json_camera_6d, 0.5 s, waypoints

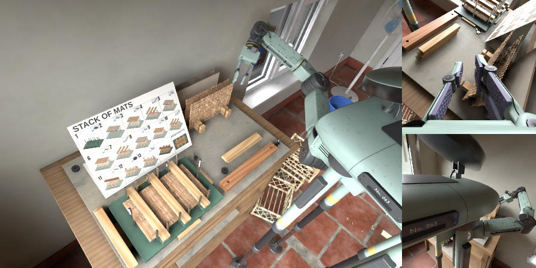R 176 -250 1113, -38 93 -5, -92 -38 -8, 21. Base. Camera 891, 11 -65 -76
{"arm": {"position": [0.176, -0.250, 1.113], "rotation": [0.091, -0.012, -0.996, -0.922, -0.380, -0.080], "gripper": 0.021}, "base": [0.000, 0.000, 0.000]}

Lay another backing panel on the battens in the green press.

{"arm": {"position": [0.151, -0.309, 1.211], "rotation": [0.057, -0.456, -0.888, -0.755, -0.602, 0.261], "gripper": 0.021}, "base": [0.000, 0.000, 0.000]}
